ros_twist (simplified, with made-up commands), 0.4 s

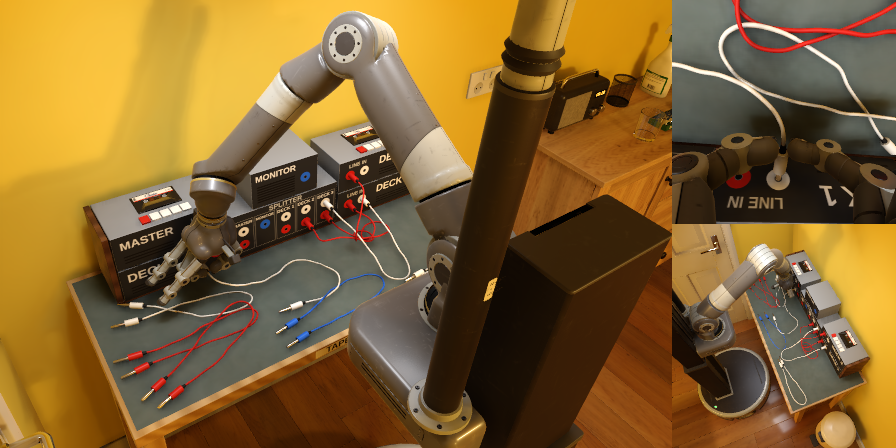R 585 241 53, 17 7 -98, -9 99 5, 7, tips 0 -17 158, 30 124 157, 0 13 160, -30 122 160. Camera -363 570 996, 63 -45 -63, -55 -83 4

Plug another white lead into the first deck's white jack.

twist: {linear: {x: 0.007, y: 0.000, z: 0.000}, angular: {x: 0.00, y: 0.00, z: 0.00}}
gripper: {position: 0.000}
thumb: {thumb_x: 0.000, thumb_y: 0.008, thumb_z: 0.001}
index: {index_x: 0.000, index_y: 0.000, index_z: 0.000}
middle: {middle_x: 0.000, middle_y: -0.009, middle_z: 0.000}
ring: {ring_x: 0.000, ring_y: 0.000, ring_z: 0.000}
